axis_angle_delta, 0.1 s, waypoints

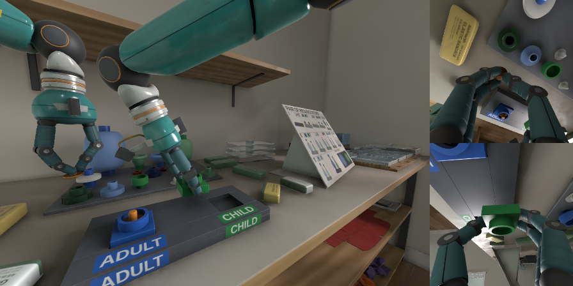R 453 152 65, 31 -33 -89, 73 69 0, 51, tips 0 -34 145, 12 34 147, -12 34 147. L 385 382 104, 0 0 -100, 96 -27 0, 0, tips 0 9 145, 12 -8 146, -12 -8 147. Base. Camera 181 24 183, 96 26 -11, 26 -97 0

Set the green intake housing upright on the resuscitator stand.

right position: 0.1 0.2 -1.6; rotation: 0.26 0.93 -0.24 0.2; gripper: 3.6; thumb: 0.0 1.7 -0.4; index: 0.0 -1.4 -0.3; middle: 0.0 -1.4 -0.3
left position: 0.1 0.0 0.0; thumb: 0.0 -0.4 -0.1; index: 0.0 0.3 -0.1; middle: 0.0 0.4 -0.2
base: 0.0 0.0 0.0
